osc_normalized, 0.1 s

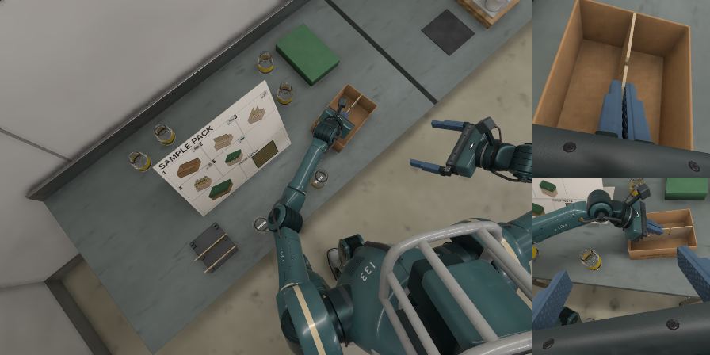R 343 -221 373, 60 44 -67, 61 -79 3, 110. L 582 -181 70, 38 -66 -65, -87 -49 0, 2. Base. Camera 247 248 1121, 20 -8 -98, -35 -94 0

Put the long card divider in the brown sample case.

[0.000, 0.000, 0.000, 0.000, 0.000, 0.000, -1.00, 0.000, -0.002, -0.003, 0.000, 0.000, 0.000, 0.78, 0.000, 0.000, 0.000]
